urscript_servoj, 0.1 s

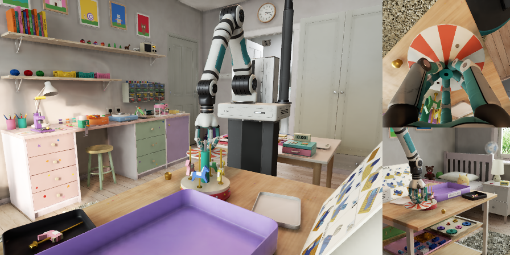R joints -1 23 128 0 29 -86, 448 7 114, 1 0 -100, 4 100 0, 22, tips 0 -18 146, 17 -5 147, 11 15 146, -12 16 146, -18 -6 147. Torso joints 657. Base. Camera 1311 545 362, -80 -58 -16, -58 81 -1
servoj([-0.0171, 0.4055, 2.2414, -0.0017, 0.5023, -1.5088])
rq_move(220)
set_thumb([0.000, -0.018, 0.146])
set_index([0.017, -0.005, 0.147])
set_middle([0.011, 0.015, 0.146])
set_ring([-0.012, 0.016, 0.146])
set_little([-0.018, -0.006, 0.147])
set_torso([0.657])
set_base([0.000, 0.000, 0.0000])

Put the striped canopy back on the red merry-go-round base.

servoj([-0.0150, 0.2950, 2.2399, 0.0045, 0.6159, -1.6792])
rq_move(244)
set_thumb([0.000, -0.008, 0.141])
set_index([0.001, 0.000, 0.138])
set_middle([0.002, 0.003, 0.138])
set_ring([-0.003, 0.003, 0.139])
set_little([-0.003, 0.000, 0.138])
